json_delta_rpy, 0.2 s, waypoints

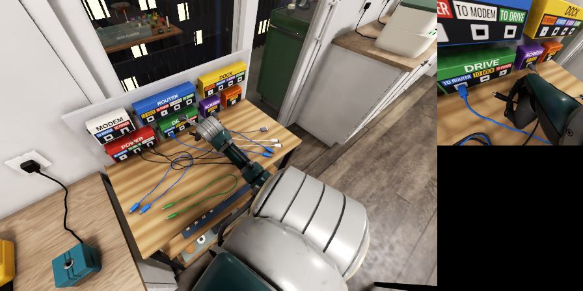R 508 -422 60, 36 18 -91, 44 -90 -1, 0, tips 17 38 106, 20 53 108, 6 46 62, -10 43 56, -22 42 51. Base. Head -52 52. Camera 99 -64 672, 38 -48 -79, -78 -62 0

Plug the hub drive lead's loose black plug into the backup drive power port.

{"arm": {"position": {"x": -12.2, "y": -3.0, "z": 5.7}, "rotation": {"roll": 0.1, "pitch": 0.1, "yaw": -9.0}, "thumb": {"thumb_x": 2.0, "thumb_y": 15.3, "thumb_z": -9.1}, "index": {"index_x": 2.0, "index_y": -13.6, "index_z": -9.1}, "middle": {"middle_x": 0.0, "middle_y": -0.9, "middle_z": 0.4}, "ring": {"ring_x": -0.2, "ring_y": 0.2, "ring_z": -0.3}, "little": {"little_x": 0.5, "little_y": -0.4, "little_z": 0.3}}, "base": {"forward": -0.2, "left": -0.8, "turn_left": 0.0}}
